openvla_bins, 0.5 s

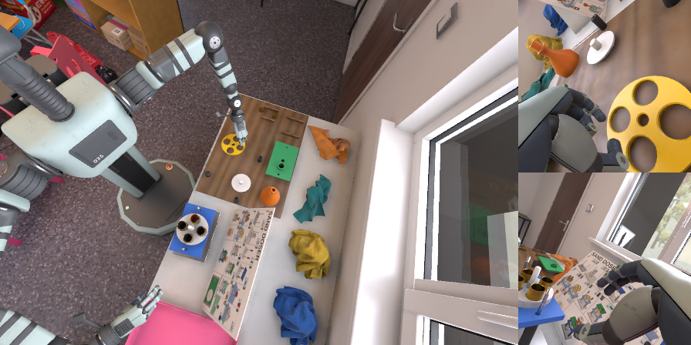R -333 368 711, 20 -29 93, 86 -40 -31, 50, tips 13 8 105, 20 71 105, 5 71 105, -8 34 55. L -100 -164 1167, -9 33 94, -37 -89 28, 15, tips 14 -20 91, 14 -59 92, 5 -36 62, -8 -34 56. Base. Camera 1829, 10 -35 -93

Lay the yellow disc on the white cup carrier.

128 128 128 128 128 128 157 128 128 128 128 128 128 128 128 128 128 128 128 126 135 142 126 127 128 48 128 128 128 128 128 128 128 128 128 128 128 128 128 128 128
